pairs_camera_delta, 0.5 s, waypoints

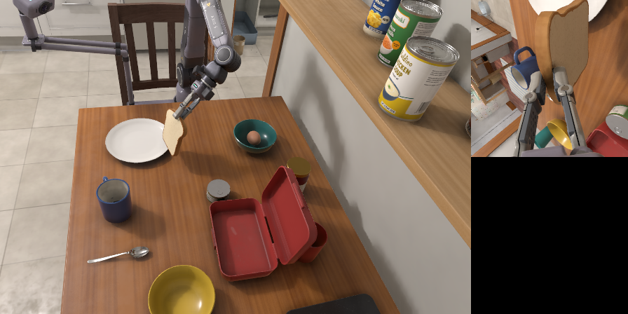R -152 -118 955, -66 73 17, 49 26 83, 9. Camera 779, 11 -69 -72

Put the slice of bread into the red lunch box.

position x=+80 y=+81 z=-89 rotation rx=+2.9 ry=-24.3 rz=-24.7 grip=+1
